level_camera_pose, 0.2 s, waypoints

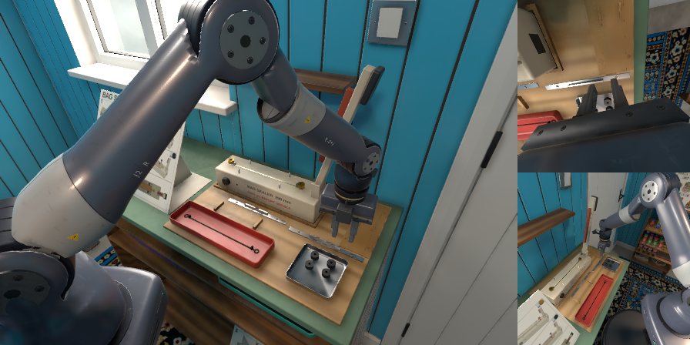R 168 535 475, 0 100 0, 89 0 -45, 28. Base. Camera 600, -3 59 81, 100 6 0
R542634369500600500589500455028 B500500500

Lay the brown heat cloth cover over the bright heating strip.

R550636371501600500591500458028
